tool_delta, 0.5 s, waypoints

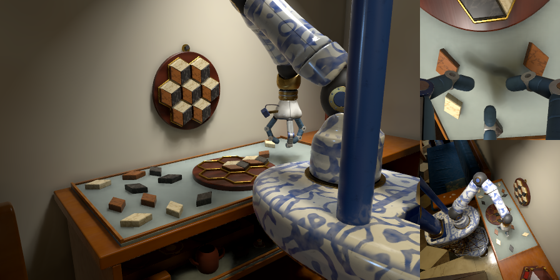R 242 307 1092, -1 100 -1, 2 1 100, 47, tips 0 -31 133, 27 16 133, -27 16 132. Base. Camera 374, -1 25 97, 100 3 0

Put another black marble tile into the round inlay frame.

R366595519500499444499t500500500i500500500m500500500 B500500500
